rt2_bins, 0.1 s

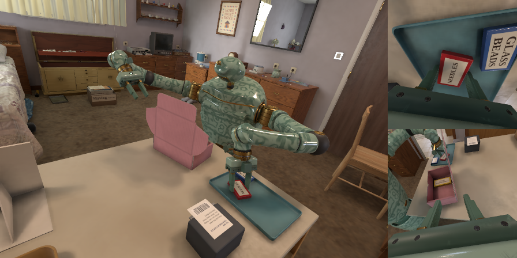R 613 -238 240, 1 80 -61, 100 -2 0, 50. L 584 305 21, 16 24 -96, -81 58 1, 57. Base. Camera 1215 466 550, -75 -49 -45, -59 80 13

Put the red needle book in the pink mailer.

0 128 128 128 128 128 128 140 127 127 136 128 128 128 138 128 128 128
